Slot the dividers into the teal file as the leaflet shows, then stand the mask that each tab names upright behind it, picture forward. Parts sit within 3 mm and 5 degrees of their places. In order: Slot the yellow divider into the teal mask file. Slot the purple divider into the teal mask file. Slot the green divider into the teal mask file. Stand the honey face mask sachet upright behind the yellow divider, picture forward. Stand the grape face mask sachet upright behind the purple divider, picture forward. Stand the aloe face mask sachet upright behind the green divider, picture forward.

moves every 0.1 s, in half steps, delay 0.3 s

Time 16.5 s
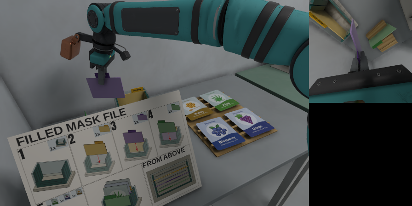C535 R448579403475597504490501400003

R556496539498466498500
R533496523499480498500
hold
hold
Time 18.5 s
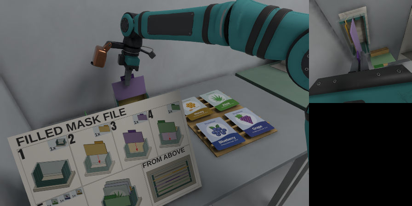C535 R465590418475596491535500406003

R504574500
R503570499
R503556499
R503538499
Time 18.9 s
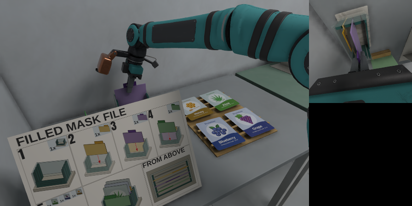C535 R466599418470595489535500406003

R503520499
hold
hold
hold
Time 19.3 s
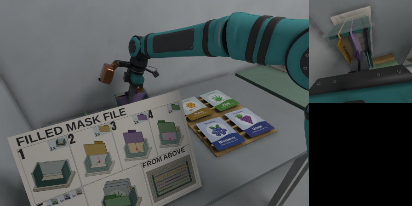C535 R466609418470595489534500406003

R503498497500500500510
R503496497
hold
hold
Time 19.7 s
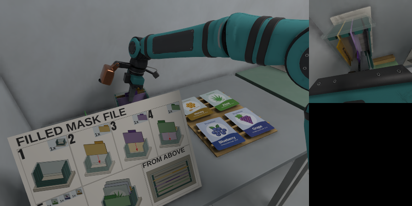C535 R466610418470595489534500406003

hold
hold
hold
R503474497
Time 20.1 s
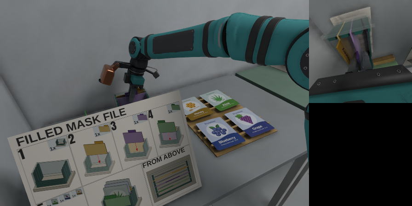C535 R466610418470595489534500406013

R501446498
R494410500500506500500
R480390503501514503500
R458400499499534502500
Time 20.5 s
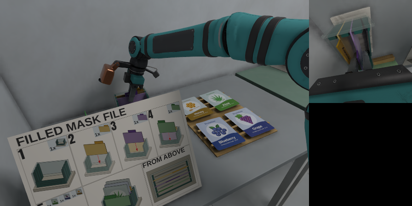C535 R466609418470595489534500406013

R439424494501550504511
R429456479501562504500
R432476465501568504500
R437490450502570504500
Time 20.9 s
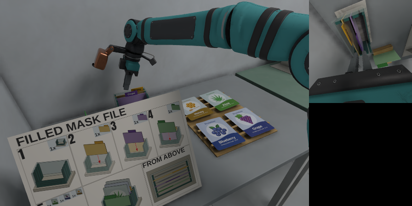C535 R462593418468595492524500403013

R443498439502570504500
R448508430503570506500
R451514424503570506500
R453520420504570505500
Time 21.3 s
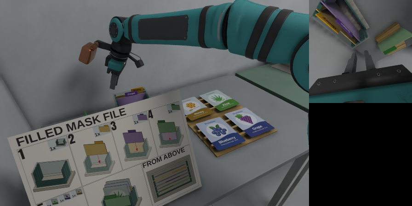C535 R451589413467594505486500401024

R454522415502568506500
R457522414503568505500
R459522412502568503500
R460522416503566503500
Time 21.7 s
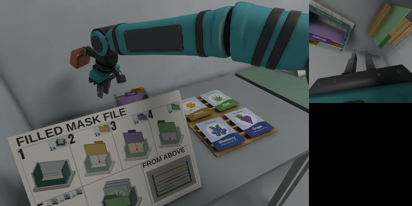C535 R443592402469593518452501412024

R464522423501562504500
R472516437502550504500
R480510455501536503500
R490504473500522500500
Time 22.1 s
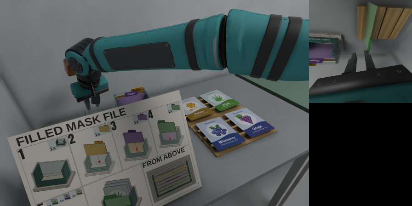C535 R435597387478592531420501440024

R496500486500510500500
hold
hold
hold
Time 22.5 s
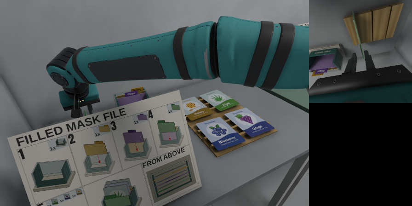C535 R432599380483592536409500458024

R501516498
R501536498
R502556501
R502564501
R502558501
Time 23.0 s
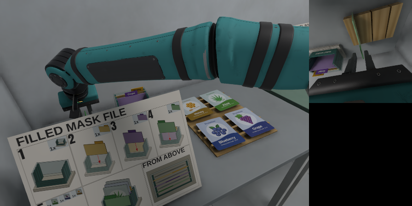C535 R432599380483592536409500458024

R500544500
R503526499
hold
hold
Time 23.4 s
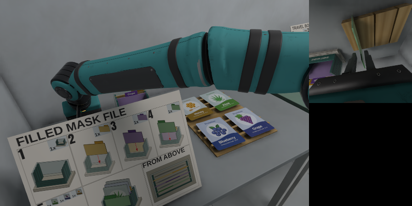C535 R432608380483592536409500458024

R503496499500500500476
R501496498
hold
hold
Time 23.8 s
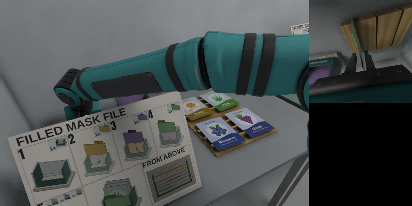C535 R432613380483592536409500458024

hold
hold
R503474499
R503446499
R503408499
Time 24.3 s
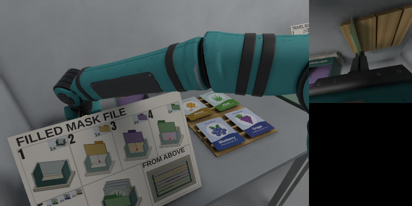C535 R431613380484592536409500458003

R504378500500498500500
R509360504498490499500
R518356513499480497500
R532380529499462497500
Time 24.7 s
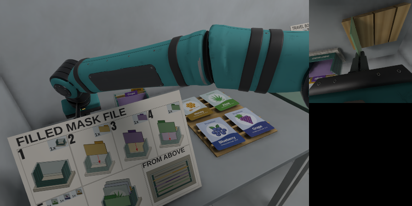C535 R431604380483592536409500458003

R544414541499448497500
R553450548499438497500
R557476551498434496500
R559490551498432496500
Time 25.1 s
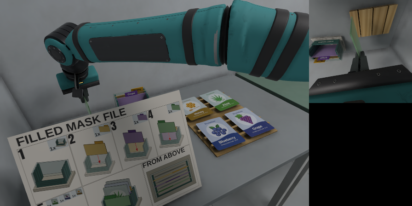C535 R435583383480593532416501446003

R560492551497432497500
R559494550498432497500
R560494550498432497500
R559496551498432496500
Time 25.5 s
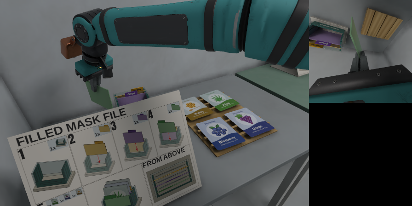C535 R443579392472593522442502419003

R561494551499432496500
R562496551498432494500
R562496550499432494500
R560494547498436494500
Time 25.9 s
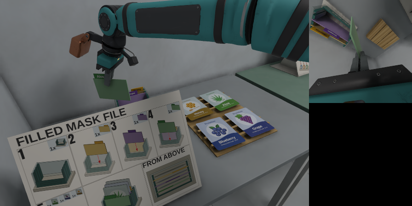C535 R453579400468594509477502403003

R555494543498442496500
R545494533498454496500
R534496525498466498500
R521498514499478498500
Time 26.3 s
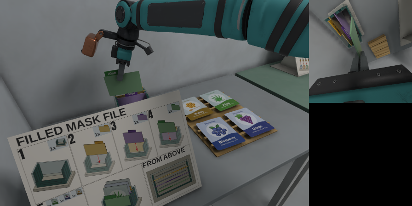C535 R461578408469595498510501401003

hold
hold
hold
hold
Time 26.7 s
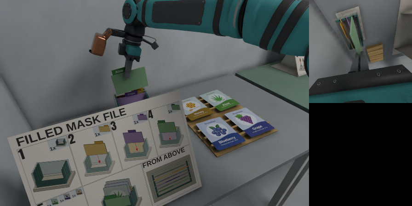C535 R467578412472596490532500405003

R500510496
R500524496502500501500
R498534495
R498534495
R496528494
